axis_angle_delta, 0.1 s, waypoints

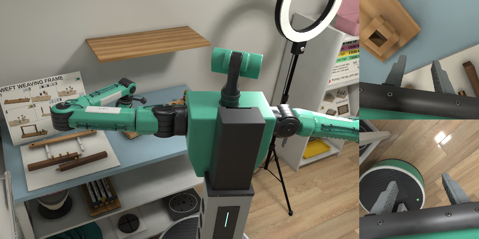R 336 -372 7, 0 0 -100, -16 -99 0, 76. L 390 441 116, -3 11 -99, -97 24 6, 44. Base. Camera -1032 308 1151, 81 -9 -58, -7 -100 5

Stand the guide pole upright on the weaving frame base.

right position: 0.0 -0.1 0.0; rotation: 0.03 0.39 -0.92 0.8
left position: -4.5 7.3 0.0; rotation: 0.25 -0.02 0.97 8.2
base: 0.0 -0.1 0.0
